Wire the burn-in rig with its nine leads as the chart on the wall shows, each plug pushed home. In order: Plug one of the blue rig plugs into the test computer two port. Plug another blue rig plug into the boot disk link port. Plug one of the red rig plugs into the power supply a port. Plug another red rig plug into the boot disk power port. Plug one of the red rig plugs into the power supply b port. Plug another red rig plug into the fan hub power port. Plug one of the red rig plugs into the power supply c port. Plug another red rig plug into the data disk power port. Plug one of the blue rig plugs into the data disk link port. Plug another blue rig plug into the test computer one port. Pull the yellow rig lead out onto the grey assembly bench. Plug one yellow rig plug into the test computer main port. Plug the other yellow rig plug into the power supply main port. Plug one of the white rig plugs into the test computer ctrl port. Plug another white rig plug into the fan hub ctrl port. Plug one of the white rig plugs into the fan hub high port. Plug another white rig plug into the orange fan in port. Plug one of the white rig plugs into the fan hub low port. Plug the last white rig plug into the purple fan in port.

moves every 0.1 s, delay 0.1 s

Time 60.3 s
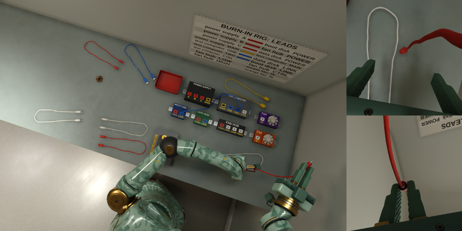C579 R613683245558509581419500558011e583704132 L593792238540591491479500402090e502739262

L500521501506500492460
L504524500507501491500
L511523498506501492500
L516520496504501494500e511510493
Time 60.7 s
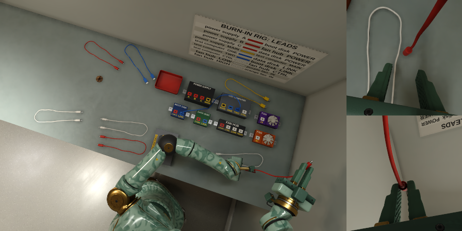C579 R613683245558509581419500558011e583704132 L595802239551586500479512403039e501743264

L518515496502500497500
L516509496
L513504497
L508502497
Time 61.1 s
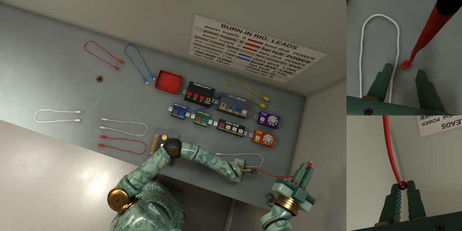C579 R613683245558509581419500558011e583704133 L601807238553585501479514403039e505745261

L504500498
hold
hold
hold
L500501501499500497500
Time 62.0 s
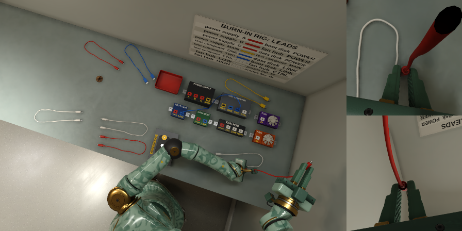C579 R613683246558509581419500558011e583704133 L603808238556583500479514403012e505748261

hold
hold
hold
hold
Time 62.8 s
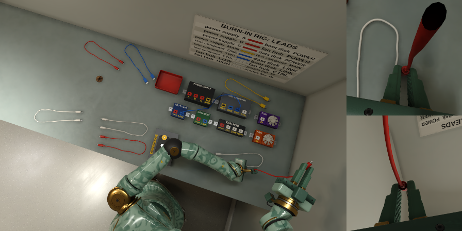C579 R613683246558509581419500558011e583704133 L603805237556583500479514403012e505745261

L491451507499495500500
L484449512498491499500e481467506
L478451516497488499500e476464507
L475453519496486499500
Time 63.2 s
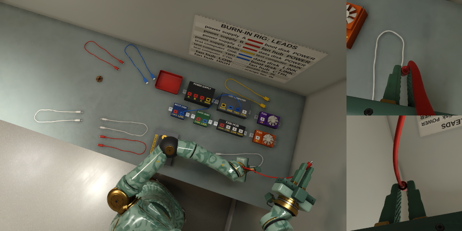C579 R613683245558509581419500558011e583704132 L599788240557582502486512402012e500737262

L474454519496486500500
L474454519496486500500
L474453519496485500500
L474454519496485500500
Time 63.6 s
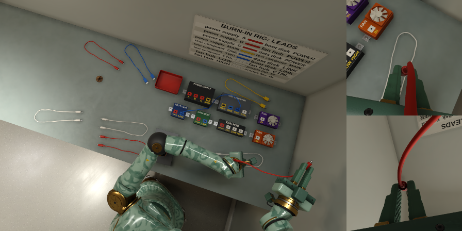C579 R613683246558509581419500558011e583704133 L589769248557582509506507400012e489724265

L475455518497486499500
L479462515497488499500e479479496
L483471512498491500500e485483495
L491484506499495500500
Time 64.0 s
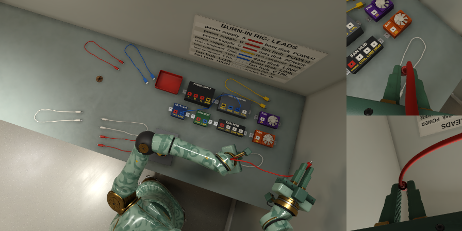C579 R612683245558509581419500558011e583704133 L579751255556581515525501403012e479714265

L497494502
hold
hold
hold
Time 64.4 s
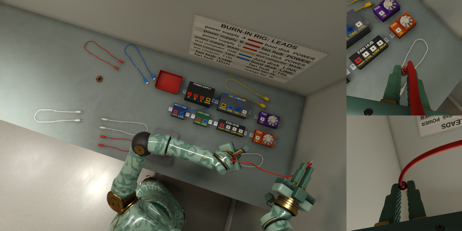C579 R613683245558509581419500558011e583704132 L577747257555582517529500404012e477712264

B500501503
B501506512
B502514527
L497500502499500500500 B502523542
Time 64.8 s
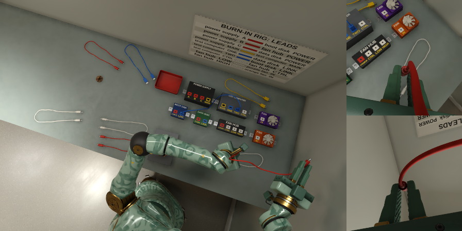C579 R610683249556509582418499557011e583704135 L574747259554582519531501405012e475712265

B503530555
B503535564
B503539572
B503541576
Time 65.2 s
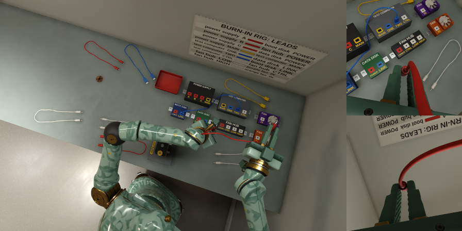C579 R583683282542509590409500542011e576704161 L545747286551582526546500411012e450712274

B503541576
B502539573
B502536567
B503531558
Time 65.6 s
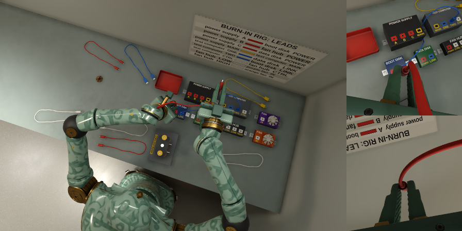C579 R539683316522509597402500522011e559704196 L502747312544582536564499423012e412712280

B503525545
L502499499 B502517531
B501508516
hold
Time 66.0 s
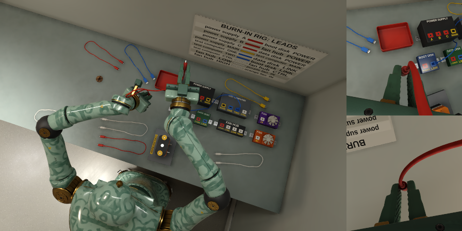C579 R512683331510509599401500510011e544704217 L476747323540582541573499432012e387712279

hold
R501500499
hold
hold
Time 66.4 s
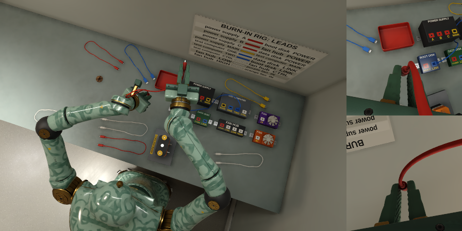C579 R513683330510509599400500510011e543704218 L476747322539582542573500432012e386712279

hold
hold
hold
hold
R495500500500496502500
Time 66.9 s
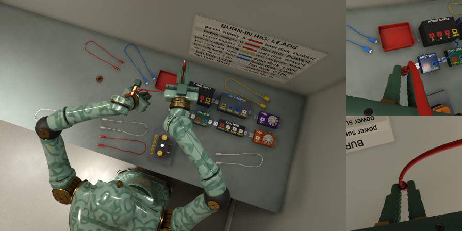C579 R512683330510509599401500510011e543704218 L476747322539582542573500432012e386712279

R490501501499492505500
R485503502498488508500
R481502502498485510500
R480501502499484511500
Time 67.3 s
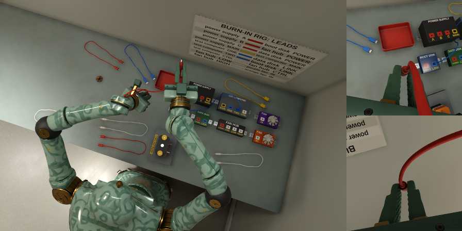C579 R509684331500511599400494500011e545706219 L476747322539582542573500432012e386712279

R480500501499484512500
R481499499499485512500
R481498498500485513500
R482497497500485513500
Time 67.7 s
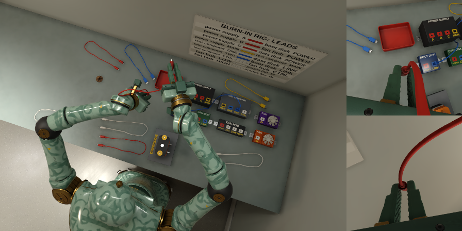C579 R501684332476511596405477479011e548712223 L476747322539582542573500432012e386712279

R483497497500485514500
R484495497500486514500
R485494496500487515500
R486493496501487515500
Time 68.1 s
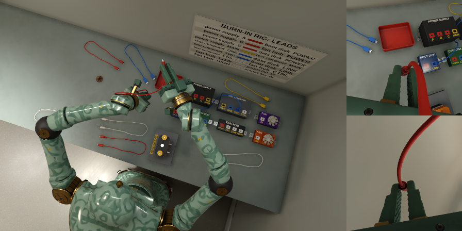C579 R494683331455505589418459460011e550719228 L476747322539582542573500432012e386712279

R488493496501488515500
R490493496501489516500
R491492495500489517500
R493491495500489517500
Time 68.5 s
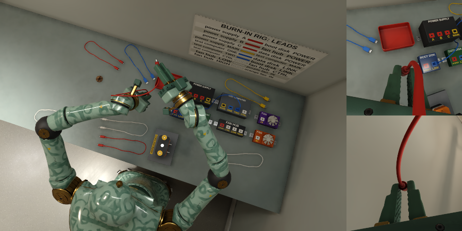C579 R489680329440493580437443448011e550726233 L476747322539582542573500432012e386712279

R494490495500490517500
R495490496501491517500
R497490496501492518500
R499491496500493518500
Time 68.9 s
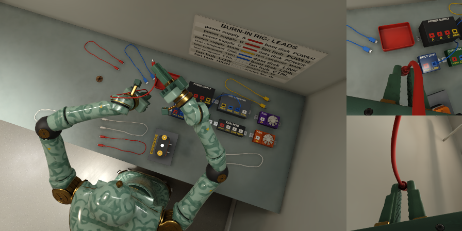C579 R486676328433477571461430440011e550734238 L476747322539582542573500432012e386712279

R500491497500493518500
R502491497500493519500
R504492498500494519500
R505493499499495519500
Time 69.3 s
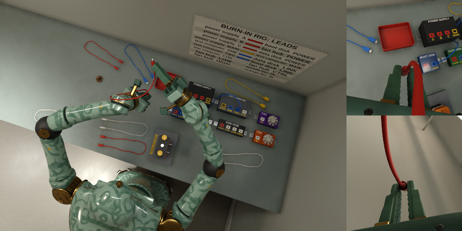C579 R487673327434460564487423438011e548742242 L476747322539582542573500432012e386712279

R507493499499495519500
R508494500499496520500
R509495501498497520500
R511496502498497519500
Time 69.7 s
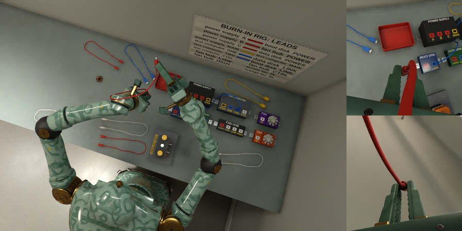C579 R490670327443444560513422439011e546749244 L476747322539582542573500432012e386712279

R512497501498498519500
R513500503497499520500
R514501503496499519500
R515503504496499519500
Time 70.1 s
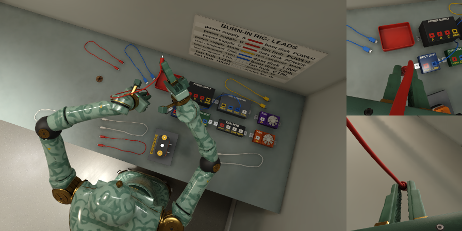C579 R495669328459433561537426443011e546752245 L476747322539582542573500432012e386712279

R515504505496500518500
R509503504497501512500
hold
hold
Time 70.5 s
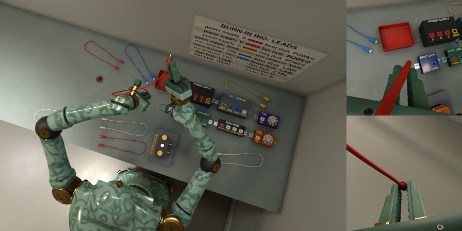C579 R501671330475428565554434448011e547753245 L476747322539582542573500432012e386712279

hold
R506503501498500507500
R513507504496500515500
R516511506495501519500
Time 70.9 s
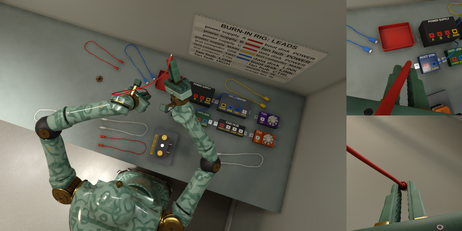C579 R501671330478428566556435448011e547753245 L476747322539582542573500432012e386712279

R517512507494502519500
R517514507493502518500
R516515507492502518500
R516518507492503518500
